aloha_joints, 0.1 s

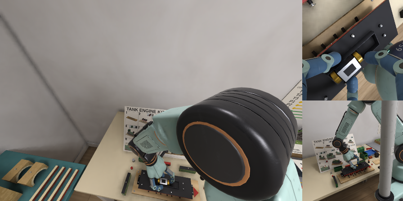R joints -45 26 119 -20 58 -147, 235 188 93, -18 -45 -87, -85 -38 37, 41, tips 0 -28 146, 25 14 147, -25 14 146. Torso joints 256. Base. Camera 58 224 716, 77 12 -63, 16 -99 0
[-0.779, 0.451, 2.075, -0.349, 1.016, -2.565, 0.29, 0.000, -0.028, 0.146, 0.025, 0.014, 0.147, -0.025, 0.014, 0.146, 0.256, 0.000, 0.000, 0.000]

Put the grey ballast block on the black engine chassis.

[-0.770, 0.410, 2.095, -0.344, 1.021, -2.516, 0.29, 0.000, -0.028, 0.146, 0.025, 0.014, 0.147, -0.025, 0.014, 0.147, 0.256, 0.000, 0.000, 0.000]
